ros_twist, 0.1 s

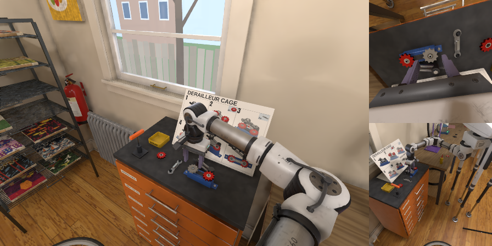R 741 -115 88, 1 0 -100, 64 77 1, 56. Base. Head -8 33. Camera 258 -12 595, 83 -12 -55, -14 -99 0

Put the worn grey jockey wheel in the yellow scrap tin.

twist: {linear: {x: 0.000, y: 0.000, z: -0.069}, angular: {x: 0.00, y: 0.00, z: 0.00}}
gripper: {position: 0.056}
cmd_vel: {linear: {x: 0.000, y: 0.000}, angular: {z: 0.00}}
head: {pan: 0.00, tilt: 0.00}
